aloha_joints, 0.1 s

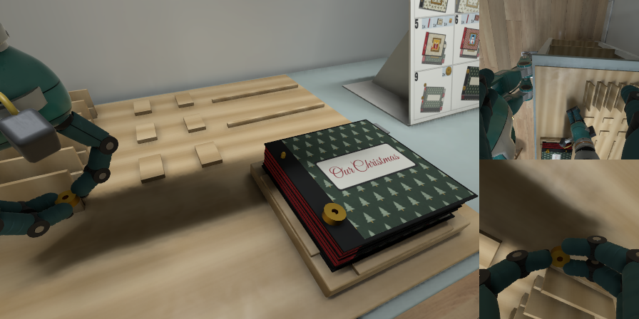R joints 83 18 -75 90 75 -87 -37, 382 75 55, 1 1 -100, -58 82 0, 8, tips 0 -15 129, 12 10 130, -12 11 131. L joints 111 106 -73 126 -59 102 47, 289 343 354, 1 0 -100, 100 0 1, 126, tips 0 75 145, 12 -74 147, -12 -74 147. Torso joints 482. Base. Head -22 42. Camera 186 -31 244, 69 -28 -67, -37 -93 0
[1.943, 1.853, -1.272, 2.192, -1.023, 1.779, 0.826, 1.00, 0.000, 0.075, 0.145, 0.012, -0.074, 0.147, -0.012, -0.074, 0.147, 1.450, 0.310, -1.303, 1.570, 1.310, -1.521, -0.653, 0.07, 0.000, -0.015, 0.129, 0.012, 0.010, 0.130, -0.012, 0.011, 0.131, 0.482, 0.000, 0.000, 0.000, -0.384, 0.734]

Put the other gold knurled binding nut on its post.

[1.943, 1.853, -1.272, 2.192, -1.023, 1.779, 0.826, 1.00, 0.000, 0.075, 0.145, 0.012, -0.074, 0.147, -0.012, -0.074, 0.147, 1.469, 0.435, -1.299, 1.710, 1.364, -1.532, -0.968, 0.00, 0.000, -0.012, 0.128, 0.012, 0.006, 0.128, -0.012, 0.007, 0.129, 0.482, 0.000, 0.000, 0.000, -0.382, 0.733]
